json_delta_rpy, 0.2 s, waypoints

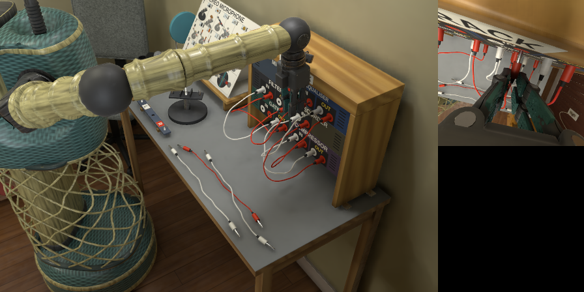R 873 -165 1102, 9 7 -99, 63 -77 0, 14. Camera 836 -1208 1827, -13 75 -65, 99 15 -3

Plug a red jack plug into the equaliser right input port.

{"arm": {"position": {"x": 9.1, "y": 7.1, "z": -1.8}, "rotation": {"roll": 5.2, "pitch": -6.2, "yaw": -0.3}, "grip": 0.00}}
